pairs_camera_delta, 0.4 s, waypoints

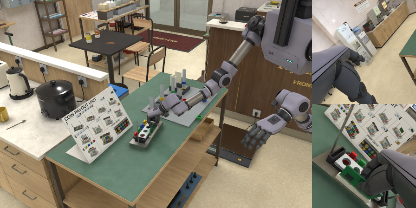R -16 134 1709, -1 83 56, -96 -16 22, 2, tips 15 38 125, 21 56 125, 5 54 126, -12 43 56, -28 41 50. L 405 155 1136, -29 86 41, 85 4 53, 96, tips 15 12 123, 26 -105 124, 5 -106 125, -16 -106 122, -40 -102 103. Base. Camera 1116, -3 -84 -53

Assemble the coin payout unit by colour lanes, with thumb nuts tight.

R: position x=+0 y=+1 z=+0 grip=+17 thumb thumb_x=+0 thumb_y=-9 thumb_z=-1 index index_x=+1 index_y=+11 index_z=-1 middle middle_x=+0 middle_y=+12 middle_z=-2 ring ring_x=+0 ring_y=-2 ring_z=+5 little little_x=+0 little_y=-1 little_z=+4 | L: position x=+0 y=+0 z=+0 | base forward=+0 left=+0 turn_left=+0.0
